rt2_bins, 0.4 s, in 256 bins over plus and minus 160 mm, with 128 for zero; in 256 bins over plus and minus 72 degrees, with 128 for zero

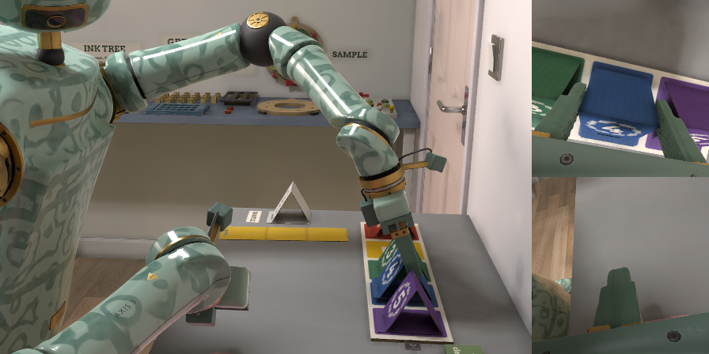R 423 -85 761, -2 82 -57, 100 2 -1, 0. L 701 89 756, 36 1 -93, 1 -100 0, 69. Base. Camera 583 -962 1200, -10 95 -29, 99 10 0

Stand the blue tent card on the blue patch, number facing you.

0 128 128 128 128 128 128 255 130 127 123 128 128 128 102 128 128 128
